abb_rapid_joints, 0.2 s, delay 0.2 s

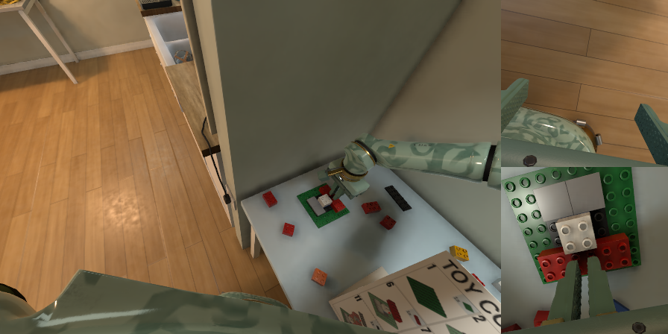R joints 87 34 -117 86 -115 68 -87, 489 -212 791, -1 -1 -100, 83 56 -1, 9. L joints -38 2 -1 74 -10 -52 -21, -59 315 513, -20 30 -93, 84 55 0, 110. Torso joints 335. Base. Camera 139 12 1362, 58 10 -81, 16 -99 0
T_ROB_R: MoveAbsJ [87.5,34.0,-116.8,86.0,-115.5,68.4,-87.2], vmax, fine, tool0;
T_ROB_R: g_MoveTo 8.8;
T_ROB_L: MoveAbsJ [-37.5,2.2,-1.3,74.1,-9.9,-52.2,-21.5], vmax, fine, tool0;
T_ROB_L: g_MoveTo 110.0;
Set_torso [334.8];
Set_base [0.0,0.0,0.0];

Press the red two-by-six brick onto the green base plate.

T_ROB_R: MoveAbsJ [86.5,33.5,-116.7,84.9,-115.5,67.7,-87.3], vmax, fine, tool0;
T_ROB_R: g_MoveTo 9.4;
Set_base [0.0,-0.2,0.0];
